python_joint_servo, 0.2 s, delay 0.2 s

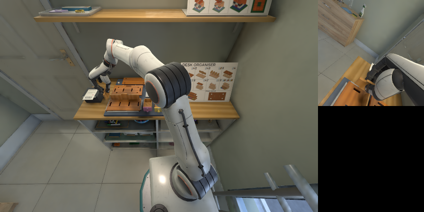R joints -29 28 73 18 70 -88, 592 442 176, 0 4 -100, 11 99 4, 2, tips 21 53 176, 34 76 178, 9 77 178, -14 60 79, -31 59 72. Torso joints 393. Base. Camera 18 149 655, 64 -8 -77, -12 -99 0
arm.servo_j([-0.503, 0.495, 1.276, 0.313, 1.215, -1.535])
arm.gripper.move(0.002)
arm.move_thumb(0.021, 0.053, 0.176)
arm.move_index(0.034, 0.076, 0.178)
arm.move_middle(0.009, 0.077, 0.178)
arm.move_ring(-0.014, 0.060, 0.079)
arm.move_little(-0.031, 0.059, 0.072)
torso.move(0.393)
base.move(0.000, 0.000, 0.000)

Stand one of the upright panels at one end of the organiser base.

arm.servo_j([-0.525, 0.533, 1.369, 0.421, 1.070, -1.573])
arm.gripper.move(0.000)
arm.move_thumb(0.024, 0.082, 0.165)
arm.move_index(0.031, 0.062, 0.172)
arm.move_middle(0.008, 0.064, 0.171)
